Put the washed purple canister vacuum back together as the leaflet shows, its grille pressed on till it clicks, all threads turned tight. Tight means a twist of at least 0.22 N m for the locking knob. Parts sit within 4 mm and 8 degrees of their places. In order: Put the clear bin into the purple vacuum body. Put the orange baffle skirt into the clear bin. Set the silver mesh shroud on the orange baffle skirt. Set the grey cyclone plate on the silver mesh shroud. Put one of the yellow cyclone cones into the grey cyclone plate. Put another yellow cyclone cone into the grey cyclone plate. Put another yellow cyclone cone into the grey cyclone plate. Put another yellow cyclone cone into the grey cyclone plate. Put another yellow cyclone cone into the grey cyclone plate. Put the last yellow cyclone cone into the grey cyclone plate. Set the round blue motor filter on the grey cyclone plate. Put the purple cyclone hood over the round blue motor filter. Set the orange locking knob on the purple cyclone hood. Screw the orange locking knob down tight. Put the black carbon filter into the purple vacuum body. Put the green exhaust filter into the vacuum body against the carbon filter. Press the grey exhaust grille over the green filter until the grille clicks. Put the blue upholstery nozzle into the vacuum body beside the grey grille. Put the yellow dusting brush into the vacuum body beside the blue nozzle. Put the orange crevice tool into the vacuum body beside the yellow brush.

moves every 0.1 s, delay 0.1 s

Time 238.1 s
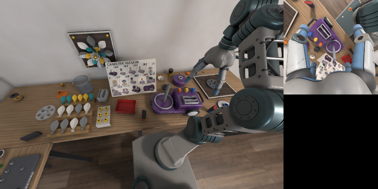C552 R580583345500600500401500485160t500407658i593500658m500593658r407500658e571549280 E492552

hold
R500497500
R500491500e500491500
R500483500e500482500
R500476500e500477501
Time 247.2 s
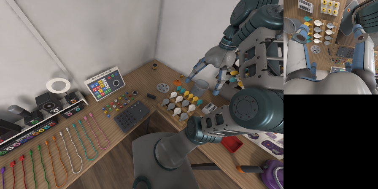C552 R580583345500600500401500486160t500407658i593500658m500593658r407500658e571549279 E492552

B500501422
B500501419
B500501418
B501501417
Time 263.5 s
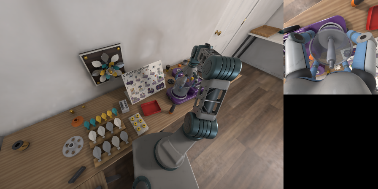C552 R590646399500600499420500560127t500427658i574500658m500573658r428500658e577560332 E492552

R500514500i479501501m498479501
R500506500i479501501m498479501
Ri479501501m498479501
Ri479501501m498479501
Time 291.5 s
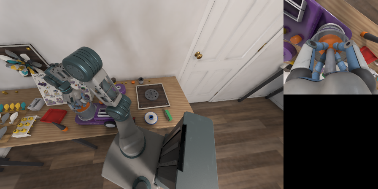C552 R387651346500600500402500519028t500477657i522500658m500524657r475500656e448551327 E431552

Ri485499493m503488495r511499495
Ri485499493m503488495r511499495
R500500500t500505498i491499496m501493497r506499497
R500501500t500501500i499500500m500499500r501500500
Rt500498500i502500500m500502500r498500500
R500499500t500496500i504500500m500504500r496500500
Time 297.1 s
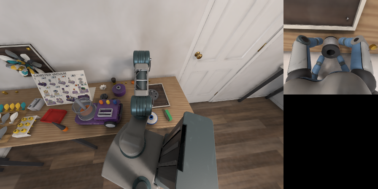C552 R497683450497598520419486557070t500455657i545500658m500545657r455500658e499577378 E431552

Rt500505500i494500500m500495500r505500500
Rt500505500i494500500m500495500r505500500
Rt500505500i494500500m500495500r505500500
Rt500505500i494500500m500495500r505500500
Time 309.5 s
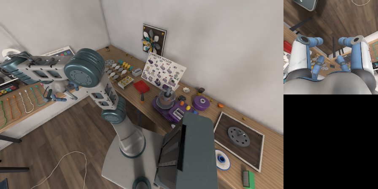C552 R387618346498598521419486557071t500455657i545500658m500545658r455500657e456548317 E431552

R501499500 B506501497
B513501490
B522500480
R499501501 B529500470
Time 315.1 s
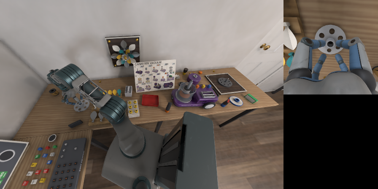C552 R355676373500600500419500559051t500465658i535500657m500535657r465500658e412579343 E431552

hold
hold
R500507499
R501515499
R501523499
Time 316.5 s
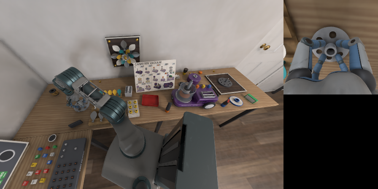C552 R356689372500600500419500559049t500466658i534500658m500534657r466500658e409584344 E431552

Rt500506500i495500500r505500500
Rt500506500i495500500m500495500r505500500
Rt500506500i495500500m500495500r505500500
Rt500506500i495500500r505500500
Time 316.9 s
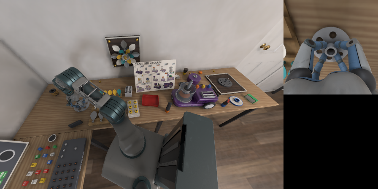C552 R356689372500600500419500559035t500474658i528500658m500528657r472500658e409584344 E431552

Rt500501500i495500500m500501500r505500500
Rt500504498i496500498m500496498r504500498
Rt500508496i489500495m500488495r511500495
Rt500513494i483500492m500481492r517500492
R500496500t500513494i482500491m500481491r518500491
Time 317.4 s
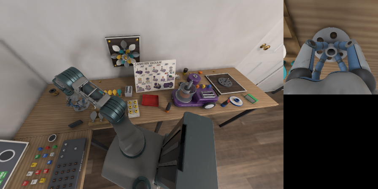C552 R356689372500600500419500559032t500476657i526500657m500527657r475500657e409584344 E431552

R500488500m500482492
R503476500i483500492r517500492e511488499
R508462500
R519453502t500512495
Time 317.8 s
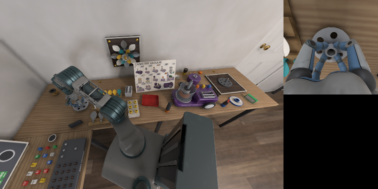C552 R357682372500600500419500559031t500477657i525500657m500526657r475500657e414579343 E431552

R530450502
R541453503
R550459504
R555466504499501500500
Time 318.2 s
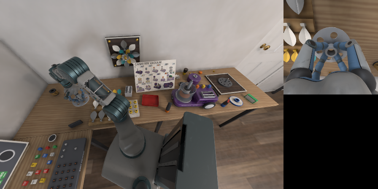C552 R370662373500600501419499559031t500477657i525500657m500526657r475500657e430564341 E431552

R558472504499502500500
R560476504500503499500
R561478504500503499500
R562480504499503499500
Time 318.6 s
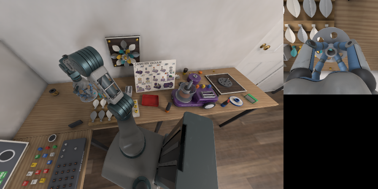C552 R394650375499600501421499561031t500477657i525500657m500526657r475500657e452553338 E431552

R563481504499504499500
R562481504499505499500e551491488
R562481504500505499500
R563481505500505499500
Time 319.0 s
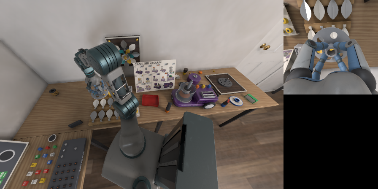C552 R420642377499600500425499566031t500477657i525500657m500526657r475500657e474549332 E431552

R562481505499505499500
R562480504499505499500
R562480504499505499500
R562481504500505499500
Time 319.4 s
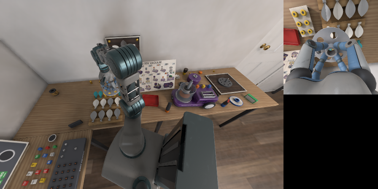C552 R446634379499600500430499571031t500477657i525500657m500526657r475500657e491548322 E431552

R562481505500505499500
R562481505500505500500
R562482504499505500500
R562484504499505499500e518500488
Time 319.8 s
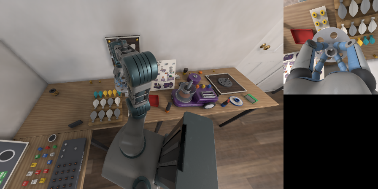C552 R472626381499600500435499576031t500477657i525500657m500526657r475500657e501549314 E431552

R562485505500506499500e517499491
R563487505500506499500
R564488505500505499500
R563490505500505499500
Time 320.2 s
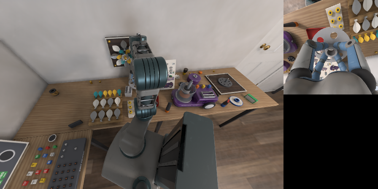C552 R499620383499600500441500581031t500477657i525500657m500526657r475500657e507548311 E431552

R564492505500506499500
R564494504500506499500
R564495505500505499500
R564496505500505500500
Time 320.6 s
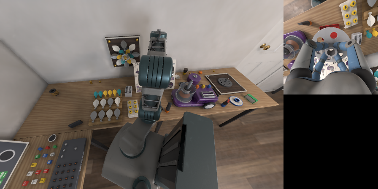C552 R526617384499600500448500585031t500477657i525500657m500526657r475500657e512548315 E431552

R564497505501505500500
R564499505501505499500
R564499505500504499500e530506519
R564500506500504499500
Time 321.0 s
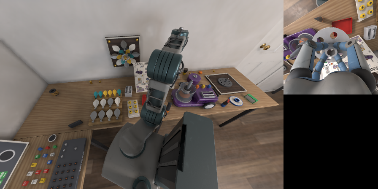C552 R553616386499600500454500589031t500477657i525500657m500526657r475500657e523549323 E431552

R564501506
R563501505501502499500
R562500505501502499500
R558501505
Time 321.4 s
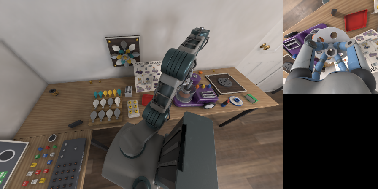C552 R580616388499600500457500590031t500477657i525500657m500526657r475500657e539555332 E431552

R549502505
R534504504
R519507503
R508507503
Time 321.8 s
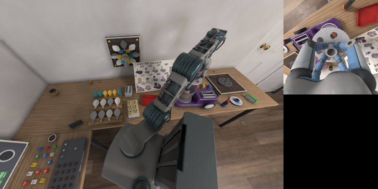C552 R598618389500600500458500591031t500477657i525500657m500526657r475500657e549563338 E431552

R502504502
Rt500511495i483501492r517501492e502503500
Re502503500
Re502503500
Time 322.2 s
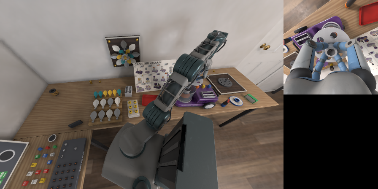C552 R600619390500600500458500591031t500477657i525500657m500526657r475500657e549563339 E431552

Re502504500
Ri483501492r517501492e503504500
Ri483501492r517501492e495500506
R500500500i483501492r517501492e495500506
R499501500500499500500i483501492r517501492e500500499
R497504500500497500500i483501492r517501492
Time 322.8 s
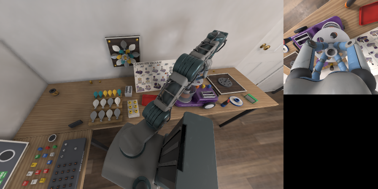C552 R599619390500600500458500591031t500477657i525500657m500526657r475500657e548563339 E431552

R500508497500497500500i483501492r517501492
R499513499500498500500i483501492r517501492
R498516501i483501492r517501492
R500517499i483501492r517501492
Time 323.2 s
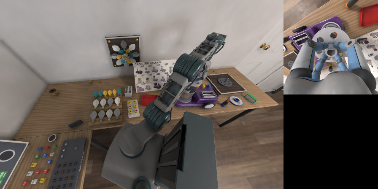C552 R599624390500600500454500589031t500477657i525500657m500526657r475500657e549562338 E431552

R500521498i483501491r517501491
R499527500i483501491r517501491
R500530501i483501492r517501492
R500530500i483501492r517501492
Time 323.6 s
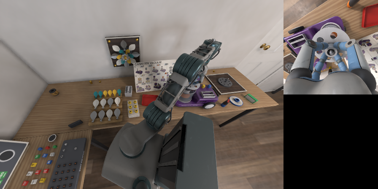C552 R599634390500600500454500589031t500477657i525500657m500526657r475500657e549563338 E431552

R500525499i483501492r517501492e505503499
R500517500i483501492r517501492
R500509500i483502492r517502492
R499504500i483502492m500482492r517502492
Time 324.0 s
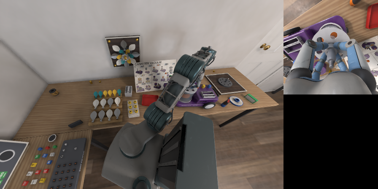C552 R599643390500600500454500589031t500477657i525500657m500526657r475500657e550564338 E431552

Ri483502492r517502492
Ri483502492r517502492
Ri483502492r517502492
Rt500506498i491501497m500491497r509501497
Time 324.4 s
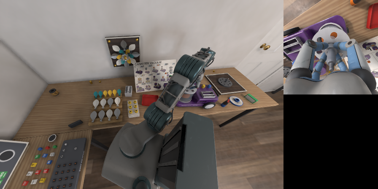C552 R599644390500600500455500589031t500476657i525500657m500527657r475500657e550564338 E431552

R500500500t500499500i501500500m500499500r501500500
Rt500498500i502500500m500502500r498500500
Rt500496500i504500500m500504500r496500500
R500495500t500490500i508500500m500509500r491500500
R500487500t500490500i508500500m500509500r491500500
R498474500t500494500i505500500m500504500r495500500
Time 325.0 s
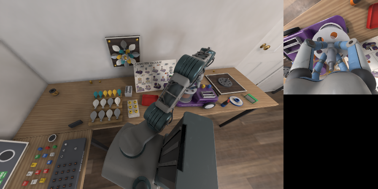C552 R599642390500600500455500589045t500469657i531500657m500533657r469500657e550563338 E431552

R496460500r498500500
R490453499
R483456497
R470468496499499500500
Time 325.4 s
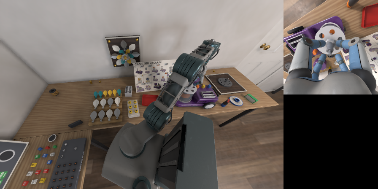C552 R596626389500600500455500589051t500465657i535500657m500535657r465500657e545560336 E431552

R455482494499498500500
R443495493500496501500
R438503492500493501500e466482473
R436511491500492501500e468486473
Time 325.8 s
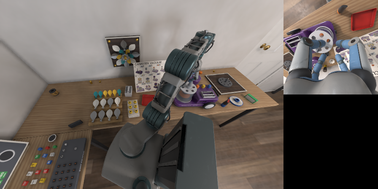C552 R577620387500600501451500587051t500465657i535500657m500535657r465500657e531551327 E431552

R436517491499491500500e470490475
R437521492499490500500
R438524492500490501500
R440526492500491501500
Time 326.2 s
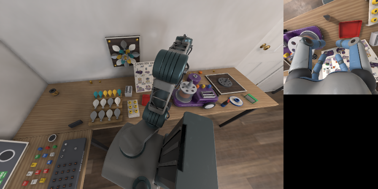C552 R550627383501600500440501580051t500465657i535500657m500535657r465500657e519548317 E431552

R441528492500491501500
R441530493499491501500
R442532493499492501500
R443533493500492501500
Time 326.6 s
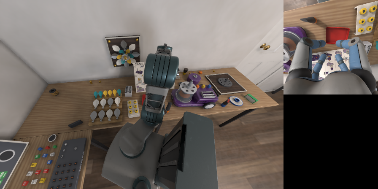C552 R525640380501600500430501571051t500465657i535500657m500535657r465500657e512548314 E431552

R444533492500492501500
R444533492500493501500
R445533493500495500500e492499520
R449532494500496500500e496500525
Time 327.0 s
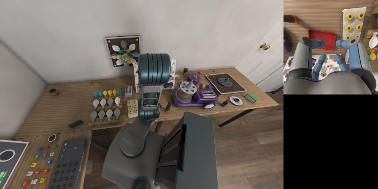C552 R501654377500600500423500563051t500465657i535500657m500535657r465500657e507548319 E431552

R457528494e494502526
R468523495e493503522
R482519498e495503518
R494514500e499503512
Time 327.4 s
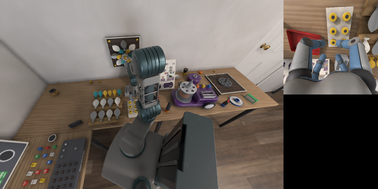C552 R485665374501600500421501561051t500465657i535500657m500535657r465500657e504549329 E431552

R499507500
R500502500
hold
hold
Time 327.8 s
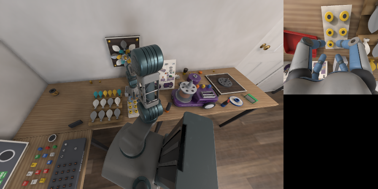C552 R484668374500600500421500561051t500465657i535500657m500535657r465500657e504549331 E431552

hold
hold
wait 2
R501506500t500505500i496500500m500496500r505500500
R501514500e500505511
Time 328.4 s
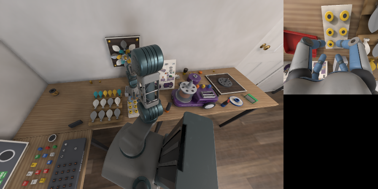C552 R484668374500600500421500561051t500465657i535500657m500535657r465500657e504550331 E431552

R501523500t500505500i496500500m500496500e499510516
R501526500t500501500i499500500m500499500
R500522500t500504498i493500498m500493498r507500498
R499514500t500502499i498500499m500498499r502500499
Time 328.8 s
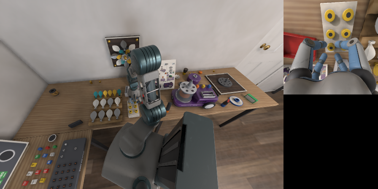C552 R484678375500600500421501561042t500470657i531500657m500531657r470500657e502554339 E431552

R500507500t500505499i493500498m500493498r507500498
Rt500507498i489500496m500489496r510500496
R500500500t500508497i488500495m500488495r512500495
Rt500495501i505500502m500505502r494500502
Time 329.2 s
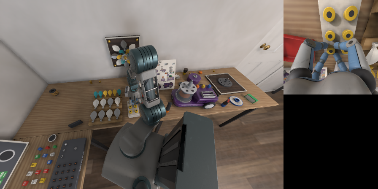C552 R484681375500600500421500561026t500477655i522500654m500522654r479500654e501554340 E431552

Rt500492503i509500504m500509504r491500504
Rt500492503i510500504m500510504r490500504
Rt500502501i499500502m500499502r501500502
Rr505500500
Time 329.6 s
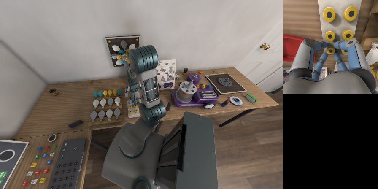C552 R484681374500600500421500561040t500470658i530500658m500529657r471500658e501554340 E431552

Rt500505500i494500500m500494500
Rt500505500i493500499m500494499r506500499
Rt500505500i494500500m500494500r506500500
Rt500505500i494500500m500495500
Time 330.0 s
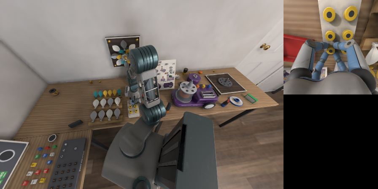C552 R484681374500600500421500561027t500477658i523500658m500523657r477500657e501554340 E431552

Rt500501500i499500500m500499500r501500500
Rt500504498i493500497m500494497r506500497
Rt500508496i487500493m500488494r512500494
Rt500510495i484500491m500484492r516500492
R500498500
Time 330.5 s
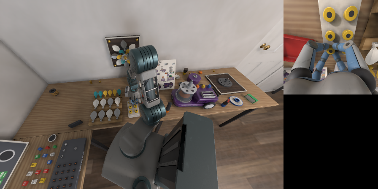C552 R484681374500600500421500561022t500480657i520500657m500521657r479500657e501554340 E431552

R500491500m500486493
R500483500i485500493
R500475500
R503470500
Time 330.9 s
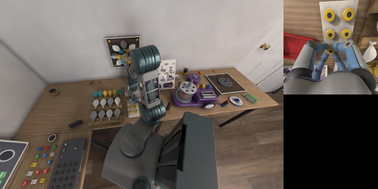C552 R484674374500600500421500561022t500480657i520500657m500520657r480500657e504552335 E431552

R514470502
R528471504
R541468505
R548463506
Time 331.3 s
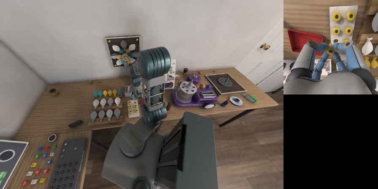C552 R495661376500600500421500561022t500480657i520500657m500520657r480500657e512549324 E431552

R551461506500501500500
R552461507
R553461507500501500500
R553461507500502499500
